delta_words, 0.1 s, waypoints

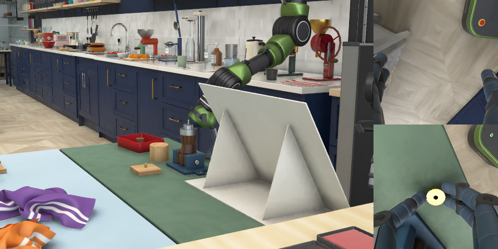R 51 385 1579, 0 100 0, 100 0 8, 21, tips 0 -21 145, 12 16 147, -12 17 147. L 495 354 1228, 0 100 0, 62 0 79, 126, tips 0 75 145, 12 -74 147, -12 -74 147. Base. Camera 1204, 0 18 98, 100 0 0

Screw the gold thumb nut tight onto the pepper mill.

R down 1 ccw 1 close 15t500503499i500497499m500498499 L right 0 tipaway 0 B500500500
